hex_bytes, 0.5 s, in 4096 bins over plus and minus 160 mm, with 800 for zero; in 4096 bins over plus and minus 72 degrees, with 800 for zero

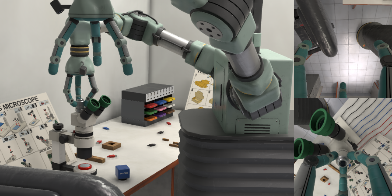R -211 328 1469, -1 100 -1, -96 -1 26, 24, tips 0 -21 146, 17 10 146, -16 10 147. L -106 132 929, 1 100 0, 0 0 100, 142, tips 0 82 147, 71 -41 147, -71 -41 147. Base. Camera 638, 0 21 98, 100 -2 0

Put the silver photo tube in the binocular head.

8077E98077FD7E5981EFF800800800800800800800800800800800800800800800000800800800800800800800800800800800800
